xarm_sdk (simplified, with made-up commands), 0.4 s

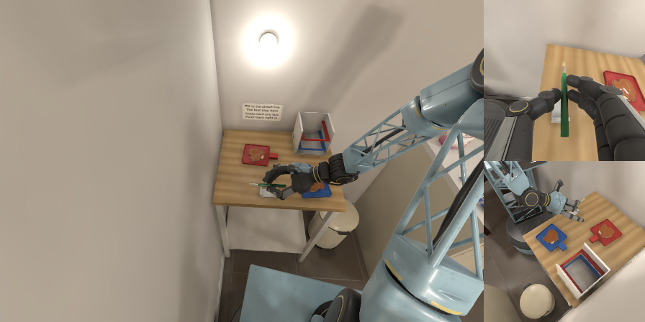R 518 211 74, 0 79 -62, 98 12 16, 9, tips 0 -17 175, 30 11 177, 0 15 178, -30 101 173. Camera 16 220 811, 62 14 -77, 22 -98 0
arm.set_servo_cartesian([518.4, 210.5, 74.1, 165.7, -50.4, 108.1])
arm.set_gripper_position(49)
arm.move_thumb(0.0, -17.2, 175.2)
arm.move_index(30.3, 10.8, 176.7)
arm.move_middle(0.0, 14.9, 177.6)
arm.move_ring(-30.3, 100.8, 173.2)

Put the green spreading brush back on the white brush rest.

arm.set_servo_cartesian([518.3, 215.7, 69.0, 165.4, -50.6, 108.4])
arm.set_gripper_position(0)
arm.move_thumb(0.0, -13.8, 173.8)
arm.move_index(30.3, 10.6, 176.5)
arm.move_middle(0.0, 9.9, 175.8)
arm.move_ring(-30.3, 100.9, 173.1)
